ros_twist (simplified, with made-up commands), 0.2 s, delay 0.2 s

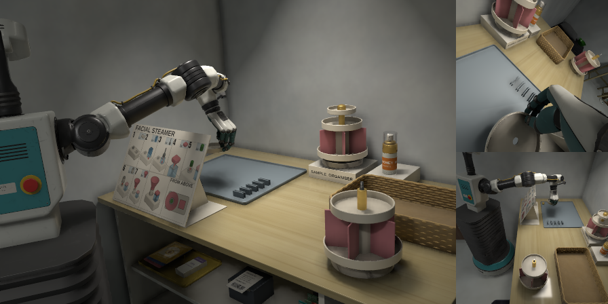R 363 -635 961, 15 15 -98, -76 -62 -21, 0, tips 15 40 124, 23 53 125, 6 52 125, -9 40 59, -20 37 58. Base. Camera -1146 -244 1399, 93 -25 -28, -28 -96 -9

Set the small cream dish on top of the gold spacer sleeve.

twist: {linear: {x: -0.086, y: -0.097, z: 0.184}, angular: {x: -0.05, y: -0.03, z: -0.32}}
gripper: {position: 0.000}
thumb: {thumb_x: 0.000, thumb_y: 0.000, thumb_z: 0.000}
index: {index_x: 0.000, index_y: 0.000, index_z: 0.000}
middle: {middle_x: 0.000, middle_y: 0.000, middle_z: 0.000}
ring: {ring_x: 0.000, ring_y: 0.000, ring_z: 0.000}
little: {little_x: 0.000, little_y: 0.000, little_z: 0.000}
cmd_vel: {linear: {x: 0.000, y: 0.000}, angular: {z: 0.00}}
